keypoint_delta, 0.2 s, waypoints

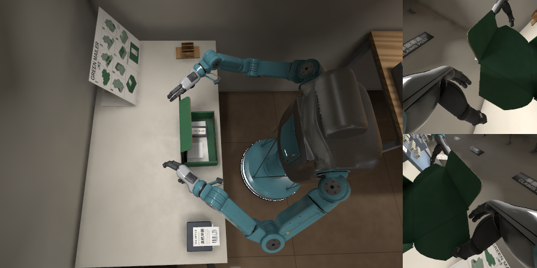R -83 1003 524, -58 78 -22, -50 -56 -66, 78, tips 15 0 124, 21 94 125, 4 93 125. L -85 1002 166, -59 79 17, 56 55 -62, 78, tips 15 0 125, 21 -93 125, 4 -93 125. Base. Camera 1218, 3 95 32, 100 -3 0

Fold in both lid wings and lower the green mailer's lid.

R465503517503504503501500493t500500500i500500500m500500500 L486504517502502497497497502i500500500m500500500 B500500500
